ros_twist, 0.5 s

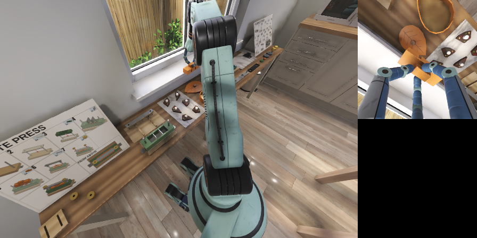R 388 -488 234, 5 -12 -99, 4 99 -12, 21, tips 0 -17 144, 17 10 145, -16 9 145. Base. Camera 26 152 628, 35 -48 -81, -81 -59 0

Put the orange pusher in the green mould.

twist: {linear: {x: 0.000, y: 0.000, z: 0.000}, angular: {x: 0.00, y: 0.00, z: 0.00}}
gripper: {position: 0.006}
thumb: {thumb_x: 0.000, thumb_y: 0.000, thumb_z: 0.000}
index: {index_x: 0.000, index_y: 0.000, index_z: 0.000}
middle: {middle_x: 0.000, middle_y: 0.000, middle_z: 0.000}
cmd_vel: {linear: {x: 0.035, y: 0.167}, angular: {z: -0.004}}
